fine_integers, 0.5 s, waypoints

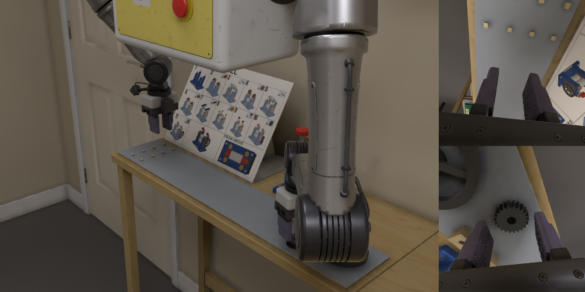R 204 -81 48, 0 0 -100, -96 27 0, 55. L 238 478 118, 0 0 -100, 100 -1 0, 34. Base. Camera -568 -680 668, 61 68 -40, 75 -67 1
20406,-8113,4816,-18982,25000,-3,5540,23806,47795,11793,22287,22108,-62,3416,0,0,0

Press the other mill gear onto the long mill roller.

20406,-8113,2216,-18980,25013,116,5540,23709,47844,11708,22287,22109,-62,3416,1,41,11
